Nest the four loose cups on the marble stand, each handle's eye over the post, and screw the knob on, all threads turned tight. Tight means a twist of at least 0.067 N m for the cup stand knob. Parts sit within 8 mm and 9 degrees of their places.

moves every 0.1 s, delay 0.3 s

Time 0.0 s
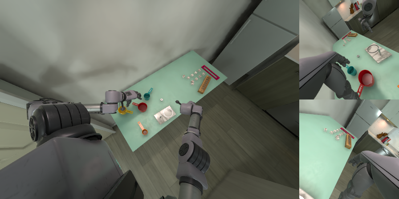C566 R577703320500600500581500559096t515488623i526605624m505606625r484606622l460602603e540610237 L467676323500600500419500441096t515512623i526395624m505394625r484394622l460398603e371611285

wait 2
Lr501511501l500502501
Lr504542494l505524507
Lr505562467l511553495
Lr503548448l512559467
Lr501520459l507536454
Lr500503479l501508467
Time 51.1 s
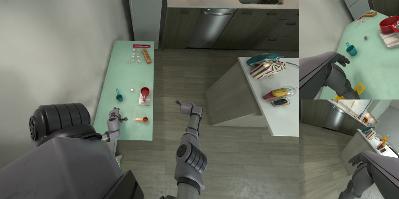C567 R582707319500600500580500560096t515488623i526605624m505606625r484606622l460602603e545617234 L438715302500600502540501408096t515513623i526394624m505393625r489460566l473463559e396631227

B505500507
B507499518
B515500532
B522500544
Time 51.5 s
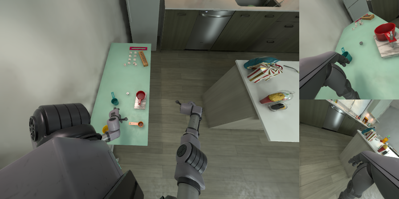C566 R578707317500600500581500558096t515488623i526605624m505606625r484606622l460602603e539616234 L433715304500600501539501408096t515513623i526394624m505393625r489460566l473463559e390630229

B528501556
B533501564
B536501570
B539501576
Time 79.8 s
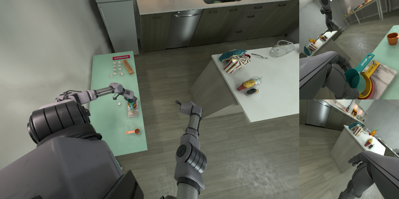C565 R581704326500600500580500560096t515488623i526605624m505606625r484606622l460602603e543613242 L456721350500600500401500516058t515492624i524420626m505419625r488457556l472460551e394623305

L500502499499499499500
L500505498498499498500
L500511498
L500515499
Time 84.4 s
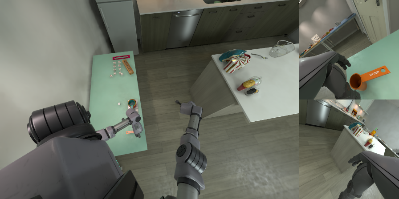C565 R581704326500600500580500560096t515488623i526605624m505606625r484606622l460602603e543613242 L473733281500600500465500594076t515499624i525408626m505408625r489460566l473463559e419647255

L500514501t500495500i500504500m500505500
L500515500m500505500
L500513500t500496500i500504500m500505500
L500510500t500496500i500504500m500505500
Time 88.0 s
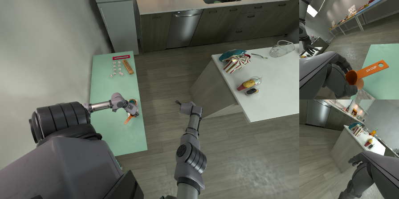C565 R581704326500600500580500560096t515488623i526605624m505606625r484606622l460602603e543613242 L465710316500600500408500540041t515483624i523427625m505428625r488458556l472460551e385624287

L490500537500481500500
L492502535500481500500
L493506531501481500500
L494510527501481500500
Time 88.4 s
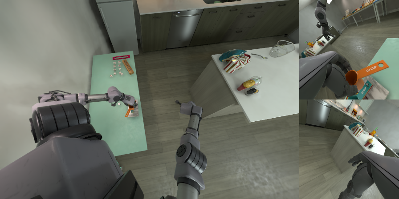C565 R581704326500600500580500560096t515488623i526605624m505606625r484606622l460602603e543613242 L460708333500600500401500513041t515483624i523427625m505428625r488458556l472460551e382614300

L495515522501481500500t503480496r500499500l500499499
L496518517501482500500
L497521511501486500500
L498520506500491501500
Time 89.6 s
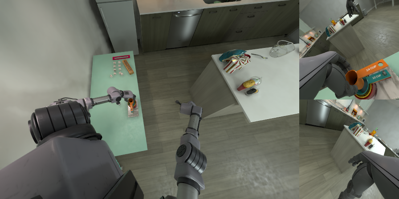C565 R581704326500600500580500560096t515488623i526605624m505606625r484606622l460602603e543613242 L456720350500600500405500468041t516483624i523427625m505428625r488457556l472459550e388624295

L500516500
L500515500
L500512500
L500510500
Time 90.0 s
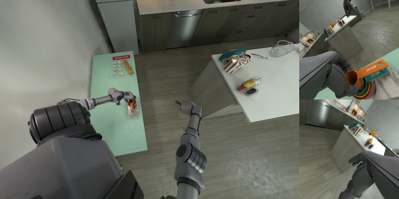C565 R581704326500600500580500560096t515488623i526605624m505606625r484606622l460602603e543613242 L456724350501600500405501470041t516483624i523427625m505428625r488457556l472459550e391627295

L500509500t501480496m500510497
L500508500
L500507500
L500506500
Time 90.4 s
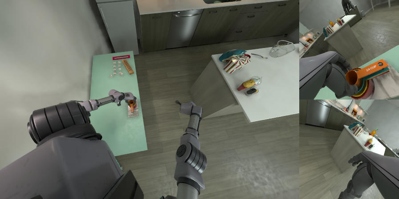C565 R581704326500600500580500560096t515488623i526605624m505606625r484606622l460602603e543613242 L456730350501600500405501470041t516483624i523427625m505428625r488457556l472459550e396631294

hold
hold
hold
L500499500
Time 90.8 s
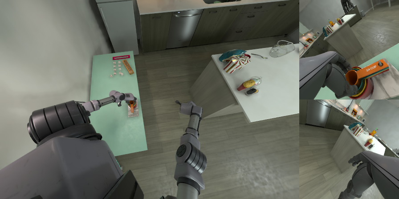C565 R581704326500600500580500560096t515488623i526605624m505606625r484606622l460602603e543613242 L456732350501600500405501470041t515483624i523427625m505428625r488457556l472459550e397632293

L500497500
hold
hold
hold
L502500502495503505500
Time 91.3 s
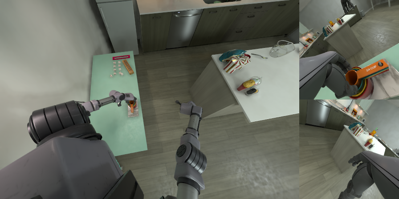C565 R581704326500600500580500560096t515488623i526605624m505606625r484606622l460602603e543613242 L456732350501600500405501470041t515483624i523427625m505428625r488457556l472459550e397632293

L503500503490505509500
L503499504493503507500
L500499501497501503500
hold
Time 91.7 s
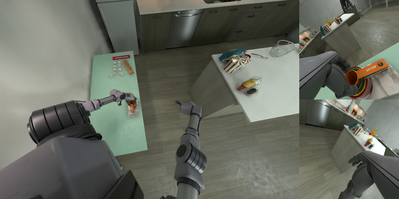C565 R581704326500600500580500560096t515488623i526605624m505606625r484606622l460602603e543613242 L457732351494600493404493474041t515483624i523427625m505428625r488457556l472459550e400633296

hold
L501501500
L501503500
Lt500480496
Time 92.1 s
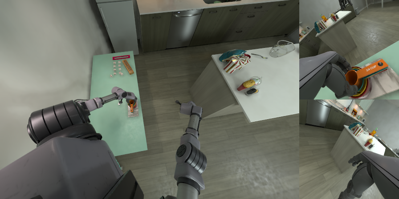C565 R581704326500600500580500560096t515488623i526605624m505606625r484606622l460602603e543613242 L457731351492599491404489475041t515483624i523427625m505428625r488457556l472459550e401633297

hold
hold
L498502499503498498500
L497502498505497496500
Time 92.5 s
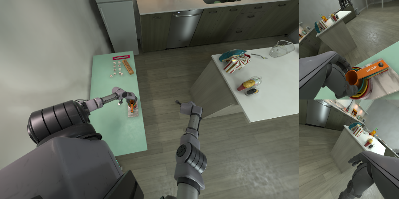C565 R581704326500600500580500560096t515488623i526605624m505606625r484606622l460602603e543613242 L457732351492599491404490475041t515483624i523427625m505429625r488457556l472459550e401634297

L496502496506497495500
L497502497506498495500
hold
L499501500501499499500
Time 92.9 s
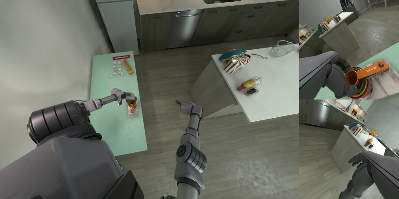C565 R581704326500600500580500560096t515488623i526605624m505606625r484606622l460602603e543613242 L456732351497600497404496472041t514483624i523427625m505428625r488457556l472459550e399633294

hold
hold
L500500500t502485498i500507499m500508498
Lt501495500i500502500m500503500
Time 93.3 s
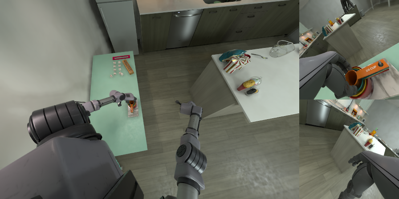C565 R581704326500600500580500560096t515488623i526605624m505606625r484606622l460602603e543613242 L456732350500600500405500470041t514483624i523427625m505428625r488457556l472459550e398632293

L500499500t500501500i500499500m500499500
L500498500
L500497500i500499500
L500495500500499500500t499500500i500499500m500499500
L499489500500495500500t500502500i500497500m500497500
L498484500500491500500t500506500i501493500m500491500r500501503l500501502
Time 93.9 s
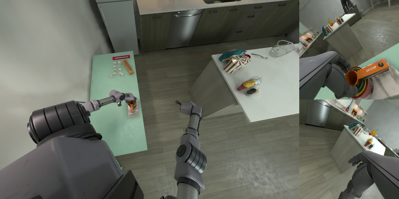C565 R581704326500600500580500560096t515488623i526605624m505606625r484606622l460602603e543613242 L456732350500600500405500470045t514486625i523426625m505426625r488457556l472459550e397632293

L496486500500486500500t501505500i501493500r500501505l500501504
L495492500500482500500t501502500r500501505l500501505
L493496500500480500500r500501505l500501505
L491497500501480500500r500501505l500501504
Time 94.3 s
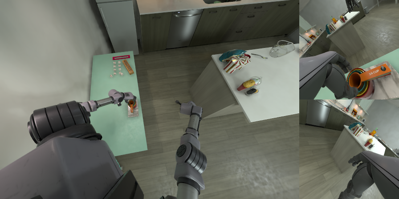C565 R581704326500600500580500560096t515488623i526605624m505606625r484606622l460602603e543613242 L455726351499600500409499458056t514490625i524419626m505419626r488458559l472460553e392629291

L489499501501480500500t500499500r500501504l500501503
L487501501501480499500r500501502l500501502
L486502501500479499500
L485503501500480500500
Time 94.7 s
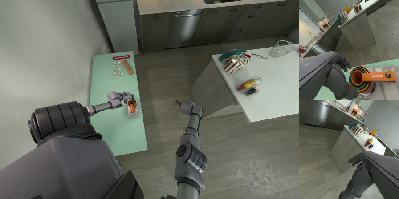C565 R581704326500600500580500560096t515488623i526605624m505606625r484606622l460602603e543613242 L451725351499600500425499434057t515490624i524418625m505417626r489459565l473462558e391630284

L484504502501480500500
L483505502501480500500
L482505502500480500500
L482506502500479500500
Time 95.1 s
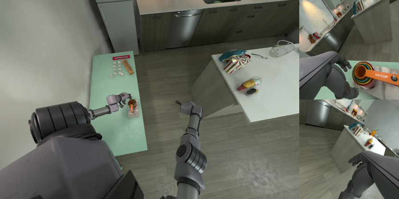C565 R581704326500600500580500560096t515488623i526605624m505606625r484606622l460602603e543613242 L446726351500600500444500417057t515489625i524418625m505417626r489460566l473462559e390631280

L481507501500479500500
L482508501500480500500
L482509502500480500500
L483509502501480500500
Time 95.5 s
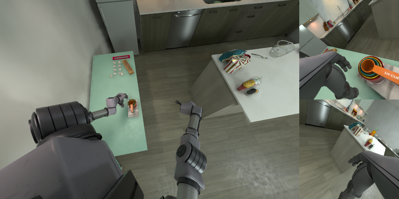C565 R581704326500600500580500560096t515488623i526605624m505606625r484606622l460602603e543613242 L438728352500600500471500404057t515489625i524418625m505417626r489460566l473462559e391631277

L484509501501480500500
L483510501500480500500
L484511502500480500500
L485511501500481501500
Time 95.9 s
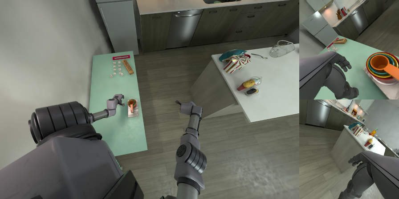C565 R581704326500600500580500560096t515488623i526605624m505606625r484606622l460602603e543613242 L430732352500600500504500400057t515489625i524418625m505417626r489460566l473462559e393634276

L487511500500480501500
L488510501500480500500
L490510502500481500500
L492511501500481500500
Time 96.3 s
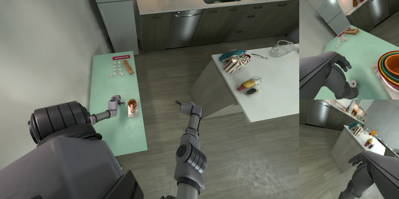C565 R581704326500600500580500560096t515488623i526605624m505606625r484606622l460602603e543613242 L424736352500600500529500404057t515489625i524417625m505417626r489460566l473462559e396636276

L494512500500482501500
L496512500500485501500
L498508500500490500500
hold
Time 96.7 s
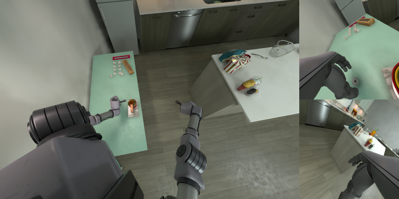C565 R581704326500600500580500560096t515488623i526605624m505606625r484606622l460602603e543613242 L420741353500600500556500417057t515489625i524417625m505417626r489460566l473462559e403640277

hold
hold
L500507500t500498500i500502500m500502500
L499514500t500495500i500505500m500505500
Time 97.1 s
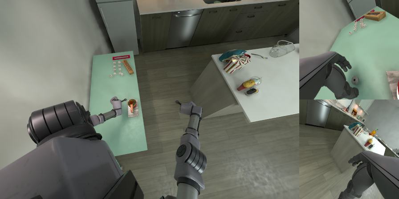C565 R581704326500600500580500560096t515488623i526605624m505606625r484606622l460602603e543613242 L419744353500600500565500424057t515489625i524417625m505417626r489460566l473462559e408642278

L500515500m500505500
L499513501t500496500i500505500m500505500
L500509500t500496500i500505500m500506500
L500506500t500496500i500505500m500505500
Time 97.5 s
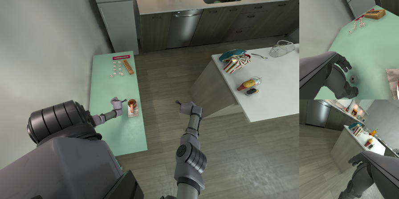C565 R581704326500600500580500560096t515488623i526605624m505606625r484606622l460602603e543613242 L419747353500600500565500424051t515486625i523421625m505420626r489460566l473462559e410643279

L500503499t500496500i499505500m500506500
Lt500496500i499505500m500506500
L500500500t500496500i499506500m500506500
Lt500495500i499506500m500506500
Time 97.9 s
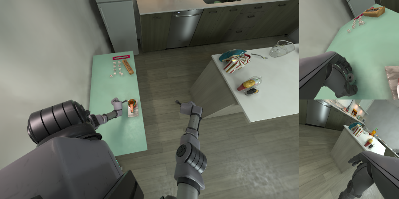C565 R581704326500600500580500560096t515488623i526605624m505606625r484606622l460602603e543613242 L419751353500600500565500424040t515482625i523427625m505427626r489460566l473462559e414645280

Lt500495500i499506500m500506500
Lt500495500i499506500m500506500
Lt500495500i499506500m500506500
Lt500497500m500506500
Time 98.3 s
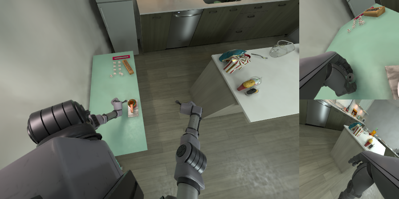C565 R581704326500600500580500560096t515488623i526605624m505606625r484606622l460602603e543613242 L419751353500600500565500424025t515476625i522435626m505436626r489460566l473462559e415645280

Lt500496499i500503499m500502499
Lt501490497i500504498m500503497r500500499l500500499
Lt501484496i500506498m500505497r500500497l500500497
Lt502484495i499508497m500506497
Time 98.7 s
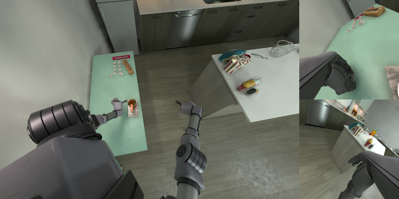C565 R581704326500600500580500560096t515488623i526605624m505606625r484606622l460602603e543613242 L419751353500600500565500424020t515475625i522439626m505441626r489460566l473462559e415645280

Lm500507497r500500497l500500498
Lt502485496i499509497r500500497l500500498
L501498500l500500498
L503488499500496500500r500500497l500500498
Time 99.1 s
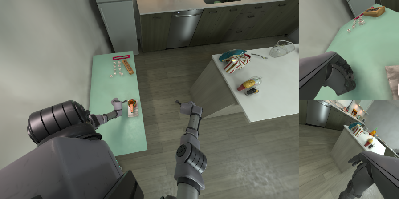C565 R581704326500600500580500560096t515488623i526605624m505606625r484606622l460602603e543613242 L419751353500600500565500424018t515472624i522439625m505440625r489460563l473462556e415645280

L506477496500492500500
L515470490500488500500r500499497l500499498
L524468484500486500500
L532469480500485500500
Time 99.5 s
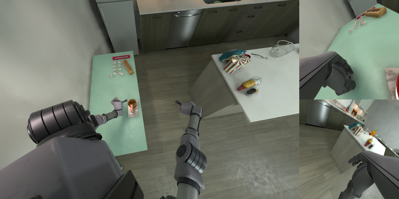C565 R581704326500600500580500560096t515488623i526605624m505606625r484606622l460602603e543613242 L419748353500600500568500426018t515472624i522439625m505440625r489460559l473462554e413645280

L533472479499486501500r500499499l500499498
L536473478499486500500
L537475477500487500500
L537477476500487500500
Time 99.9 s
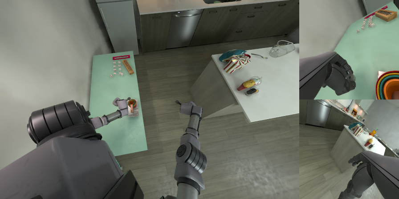C565 R581704326500600500580500560096t515488623i526605624m505606625r484606622l460602603e543613242 L430735346500600501581500441018t515472624i522439625m505440625r488459557l473461552e409644274

L538479476500486500500
L536484478500485500500
L534489479500484500500
L525499484499485500500
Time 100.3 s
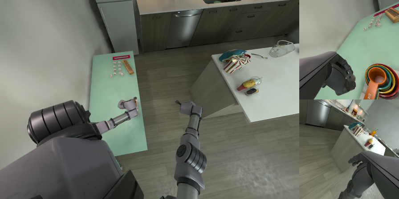C565 R581704326500600500580500560096t515488623i526605624m505606625r484606622l460602603e543613242 L445724336500600500591500458018t515472624i522439625m505440625r488458556l472460551e417647267

L515506491499488500500
L508505496500493500500
hold
hold
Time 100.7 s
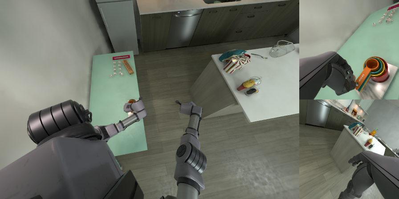C565 R581704326500600500580500560096t515488623i526605624m505606625r484606622l460602603e543613242 L457721328500600500598500479018t515472624i522439625m505440625r488458556l472460551e430650263

hold
hold
L495501503
L490501506
L486502509
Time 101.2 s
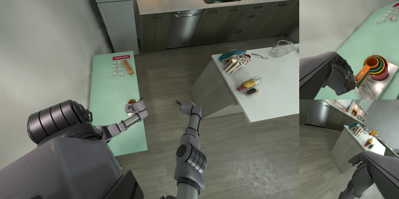C565 R581704326500600500580500560096t515488623i526605624m505606625r484606622l460602603e543613242 L459722328500600500599500483018t515472624i522439625m505440625r488458556l472460551e434651264

L486505511
L488508510
L490511508
L495512505
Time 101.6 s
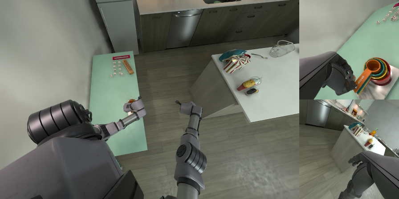C565 R581704326500600500580500560096t515488623i526605624m505606625r484606622l460602603e543613242 L455723330500600500599500483018t515472624i522439625m505440625r488458556l472460551e431650266

L498510502
L501507500
L501505500
L503502501
